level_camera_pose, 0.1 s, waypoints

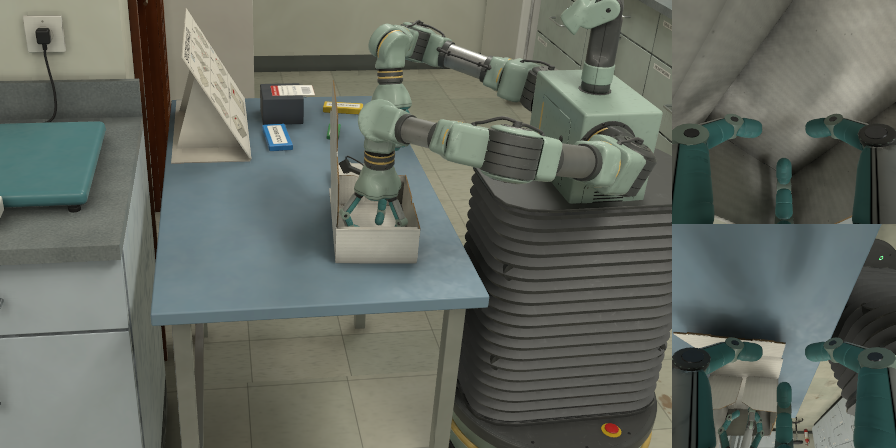R 155 797 1809, 7 95 -29, 94 -16 -30, 52, tips 0 -34 135, 29 17 135, -29 17 135. L 104 838 1482, 0 100 -1, 25 0 97, 52, tips 0 34 135, 30 -17 135, -29 -17 135. Base. Camera 867, 1 49 87, 100 -3 0
R539699702507595471594484470052t500500500i500500500m500500500 L526710620500600499525500597052t500500500i500500500m500500500 B500500500

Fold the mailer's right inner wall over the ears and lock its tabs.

R539706705510595470596483477052 L526714620499600500524500597053i501500500m499500499 B500500499
